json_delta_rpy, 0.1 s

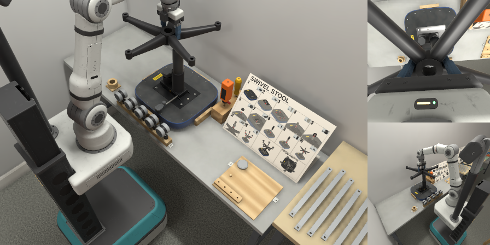R 543 67 1087, 0 0 -100, 1 -100 0, 75. Base. Camera -238 -814 1965, 43 44 -79, 72 -70 0

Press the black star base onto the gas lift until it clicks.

{"arm": {"position": {"x": 0.7, "y": -7.3, "z": -6.7}, "grip": 0.59}}
